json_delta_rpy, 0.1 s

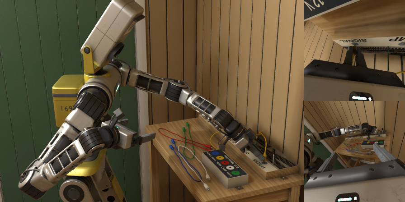R 223 -280 279, 55 82 -18, 81 -57 -14, 110. L 669 -46 62, 71 -11 -70, 15 99 0, 11. Base. Camera 393 -1587 872, -9 93 -35, 100 8 -3

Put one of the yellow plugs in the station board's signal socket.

{"left": {"position": {"x": -0.1, "y": 0.4, "z": -4.7}, "rotation": {"roll": 0.0, "pitch": 0.0, "yaw": 1.8}, "grip": 0.00}}
